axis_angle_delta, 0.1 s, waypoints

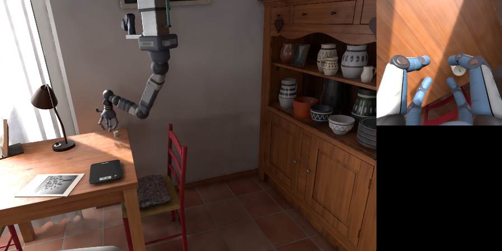R 432 123 86, 17 5 -98, -48 -87 -13, 52, tips 0 -34 146, 34 0 147, 0 34 146, -34 0 147. Base. Camera -1111 1261 788, 55 -75 -37, -82 -57 -6

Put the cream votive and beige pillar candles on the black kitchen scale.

position: -0.1 -3.4 -0.6; rotation: -0.18 0.03 -0.98 0.7; gripper: 5.3; index: 0.0 0.0 0.0; middle: 0.0 0.0 0.0; ring: 0.0 0.0 0.0
base: 0.0 0.0 0.0
